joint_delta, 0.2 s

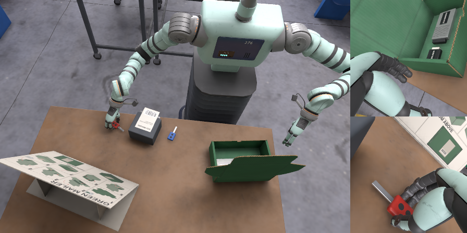R joints -15 35 27 115 52 -84 47, 327 -527 14, 0 0 -100, 85 -53 0, 23, tips 13 19 104, 19 55 106, 4 55 106. L joints 22 75 -20 135 79 -74 49, 397 243 136, 1 0 -100, -87 50 -1, 56, tips 13 -5 104, 17 -73 105, 3 -73 105. Torso joints 250. Base. Camera 867 -255 1023, -52 1 -86, -5 100 4

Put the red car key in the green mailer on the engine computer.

R500500500500499499501486t501513497i498492497m500494497 L502501499498504500499501t500500500i500500500m500500500 B500500500
